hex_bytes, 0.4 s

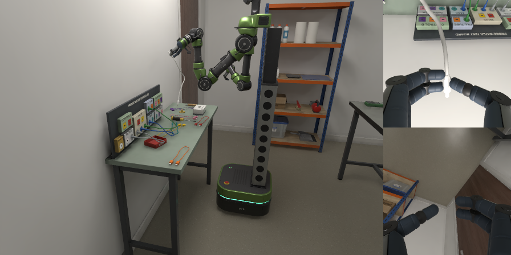R 383 492 2525, -2 95 30, -96 7 -28, 27, tips 0 -22 130, 12 22 130, -12 21 131. L -147 179 1756, -72 69 7, -25 -16 -96, 6, tips 0 12 126, 12 -12 129, -12 -11 130. Base. Camera 1544, 0 37 93, 100 0 0

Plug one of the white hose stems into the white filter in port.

8088017F8800800800CA3800800800800800800800800800938D197FF8368AD7F1FFF800800800800800800800800800800800800
